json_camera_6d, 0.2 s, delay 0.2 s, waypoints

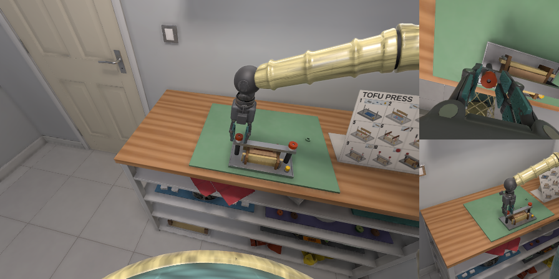R 118 -18 742, 0 71 70, 97 16 -17, 40. Base. Camera 640, 0 -72 -70
{"arm": {"position": [0.118, -0.018, 0.742], "rotation": [0.233, -0.685, 0.690, 0.972, 0.165, -0.165], "gripper": 0.040}, "base": [0.000, 0.000, 0.000]}

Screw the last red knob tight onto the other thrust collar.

{"arm": {"position": [0.118, -0.018, 0.742], "rotation": [0.232, -0.684, 0.691, 0.973, 0.166, -0.162], "gripper": 0.024}, "base": [0.000, 0.000, 0.001]}
